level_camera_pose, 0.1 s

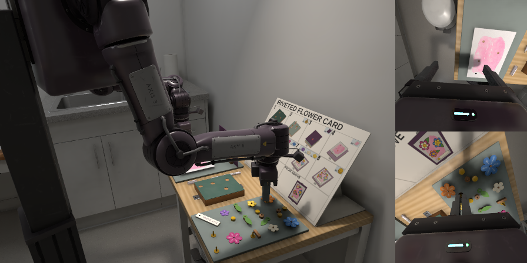R 180 514 707, 0 100 0, -12 0 -99, 3. L -89 496 1068, 0 100 0, 33 0 -94, 110. Base. Camera 567, -2 37 93, 100 6 0
R545628427500600500488500401003 L478624517500600500533500406110 B500500500

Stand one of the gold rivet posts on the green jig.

R536627433500600500502500400003
